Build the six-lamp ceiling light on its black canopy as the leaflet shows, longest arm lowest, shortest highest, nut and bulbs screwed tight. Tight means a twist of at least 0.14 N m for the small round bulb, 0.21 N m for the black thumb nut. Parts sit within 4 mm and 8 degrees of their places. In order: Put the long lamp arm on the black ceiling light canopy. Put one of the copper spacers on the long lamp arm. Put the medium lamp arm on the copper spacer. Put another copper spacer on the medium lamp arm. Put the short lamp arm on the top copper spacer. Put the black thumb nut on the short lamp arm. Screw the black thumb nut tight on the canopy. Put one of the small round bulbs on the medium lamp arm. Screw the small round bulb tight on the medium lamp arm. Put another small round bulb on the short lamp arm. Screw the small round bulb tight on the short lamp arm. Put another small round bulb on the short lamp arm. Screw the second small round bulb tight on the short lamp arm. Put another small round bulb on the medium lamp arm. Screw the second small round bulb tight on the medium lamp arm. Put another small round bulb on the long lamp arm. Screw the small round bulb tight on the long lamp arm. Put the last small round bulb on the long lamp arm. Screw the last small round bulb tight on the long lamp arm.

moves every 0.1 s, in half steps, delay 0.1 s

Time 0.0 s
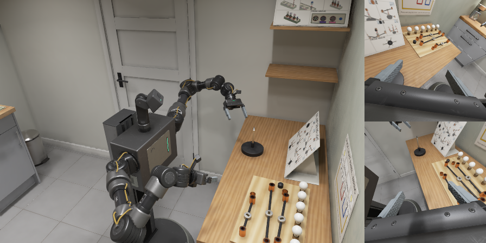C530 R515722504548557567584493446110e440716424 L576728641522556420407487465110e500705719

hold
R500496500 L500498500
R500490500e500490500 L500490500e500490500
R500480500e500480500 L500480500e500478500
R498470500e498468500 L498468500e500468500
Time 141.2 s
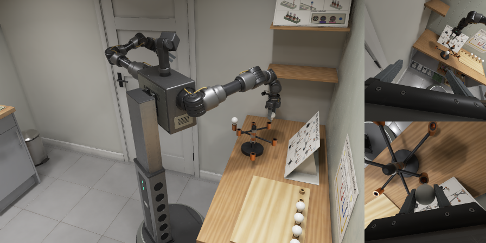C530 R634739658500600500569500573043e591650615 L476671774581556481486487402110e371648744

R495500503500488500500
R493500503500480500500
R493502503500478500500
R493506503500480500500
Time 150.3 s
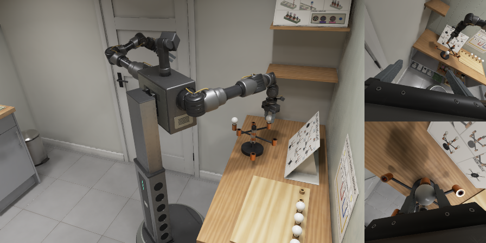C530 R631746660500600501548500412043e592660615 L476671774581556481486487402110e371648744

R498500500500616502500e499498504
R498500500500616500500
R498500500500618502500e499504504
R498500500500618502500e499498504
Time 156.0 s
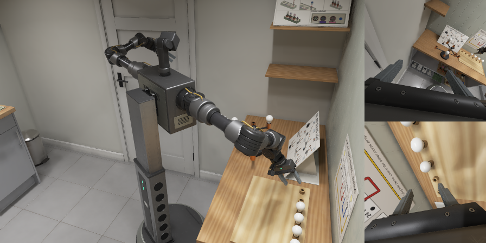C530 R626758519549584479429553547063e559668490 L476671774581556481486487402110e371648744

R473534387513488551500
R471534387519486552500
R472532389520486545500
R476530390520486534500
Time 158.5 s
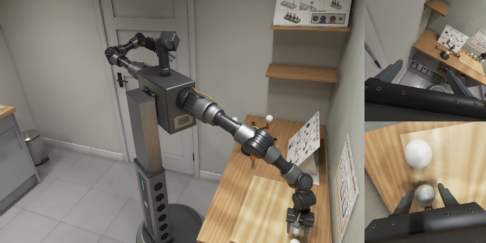C530 R618788473500600500406500533063e574681503 L476671774581556481486487402110e371648744

R500500500500500500475
hold
hold
hold
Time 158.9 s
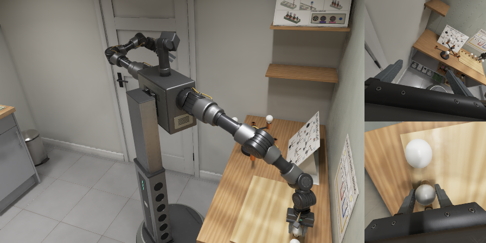C530 R618788473500600500406500533044e573681503 L476671774581556481486487402110e371648744

hold
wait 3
R500486500
R500468500
R501440504500496500500
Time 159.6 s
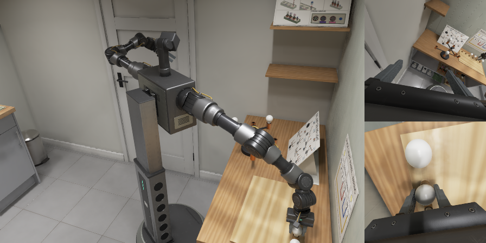C530 R618787472500600500406500533043e573680503 L476671774581556481486487402110e371648744

R499420516500486500500
R493424548496458497500
R491440580491428494500
R494458599484412489500
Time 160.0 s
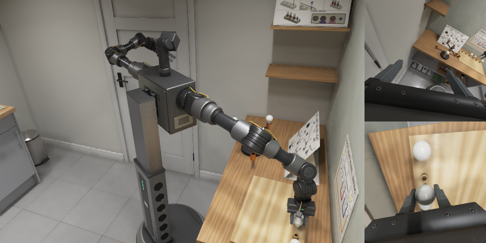C530 R618773477501600499402502520043e566670495 L476671774581556481486487402110e371648744

R498468606477404483500
R502474606471404480500
R506474607469406480500
R508472609467408482500
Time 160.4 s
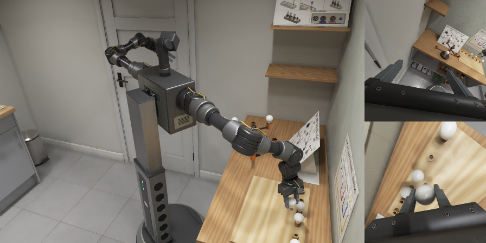C530 R617766498517598488412509453043e556666488 L476671774581556481486487402110e371648744

R509472612465406483500
R513474614465406489500
R517474617466408496500
R520474620469408502500
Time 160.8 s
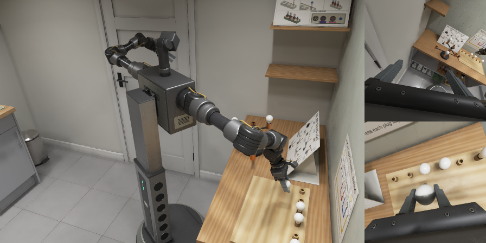C530 R619760522539591483464498407043e560666490 L476671774581556481486487402110e371648744

R519476624470410509500
R513476625470412509500e572504558
R504476627472412507500e569494564
R499476624473416505500e567496568
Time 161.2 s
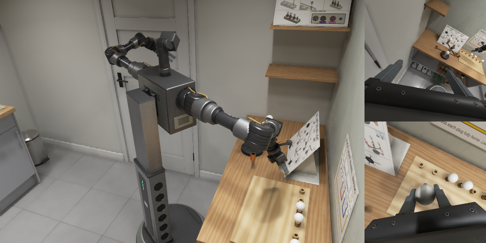C530 R622754548545589491530476408043e573668501 L476671774581556481486487402110e371648744

R490478626473416503500e565498573
R482478625475420501500e562494579
R479478624478422500500e558490582
R473478623478422498500e554478590
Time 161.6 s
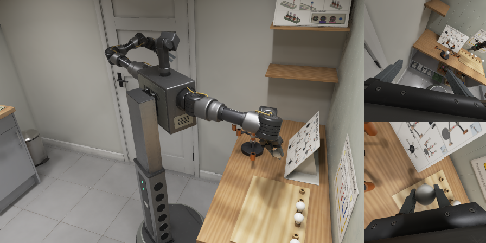C530 R620749575545589501577462448043e587667516 L476671774581556481486487402110e371648744

R465478622478422500500e552464599
R454478615477420506500e544454602
R444478614473416513500e536450609
R436478610470412521500e529444615
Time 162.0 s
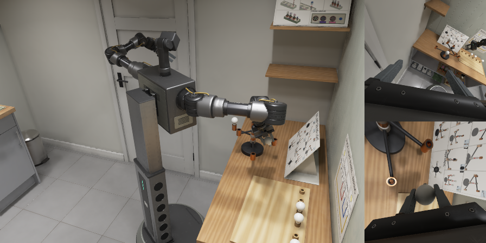C530 R613745600541591512591458506043e597660537 L476671774581556481486487402110e371648744

R431480605469410525500e520448618
R428478600470410527500e512460618
R422478599472408529500e503464627
R421476597475406524500e492452631
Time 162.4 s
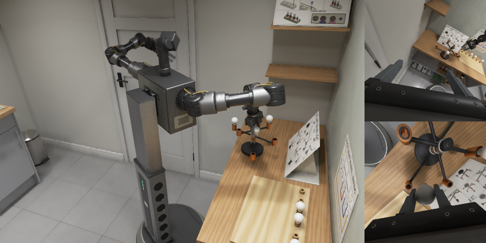C530 R599740623518598510570481569043e602650562 L476671774581556481486487402110e371648744

R424478591482410519500e482456625
R442492568490430512500e482476594
R464510542495456505500
R484514517500480502500
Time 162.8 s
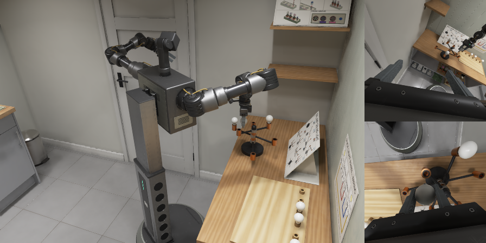C530 R583737641501600500518500598043e599642588 L476671775581556481486487402110e371648744

R497510504
hold
hold
hold
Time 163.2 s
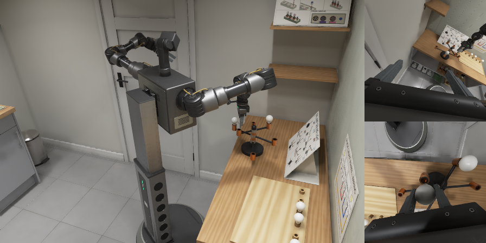C530 R581739643500600500509500600043e598643591 L476671774581556481486487402110e371648744

hold
hold
R500500498
hold
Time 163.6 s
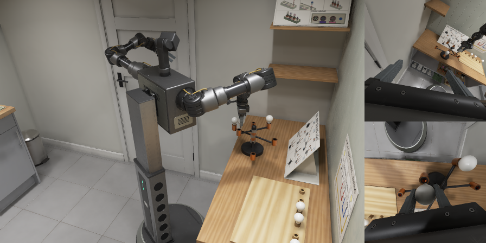C530 R581739643500600500509500600043e598643591 L476671775581556481486487402110e371648744

hold
R500500500500498500500
R498500500500494500500
R496500499500490500500
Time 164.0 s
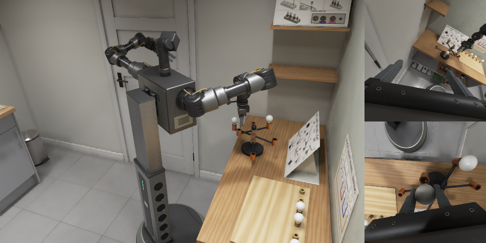C530 R581739643500600500509500600043e598643591 L476671774581556481486487402110e371648744

R494502499500482500500
R492502499500474500500
R492504499500472500500
R492506500500474500500
